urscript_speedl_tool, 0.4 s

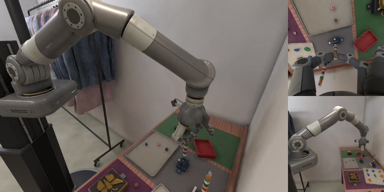R 177 400 417, 0 100 0, 85 0 53, 7, tips 0 -18 157, 30 120 161, 0 12 159, -30 120 161. Base. Camera 1431, 0 42 91, 100 0 0

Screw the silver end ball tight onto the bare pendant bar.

speedl(in_tool([-0.004, -0.002, 0.001, 0.00, 0.00, 1.98]), a=5)
rq_move(255)
set_thumb([0.000, 0.008, -0.003])
set_index([0.000, -0.018, 0.012])
set_middle([0.000, -0.008, -0.004])
set_ring([0.000, -0.024, 0.017])
set_base([0.000, 0.000, 0.000])
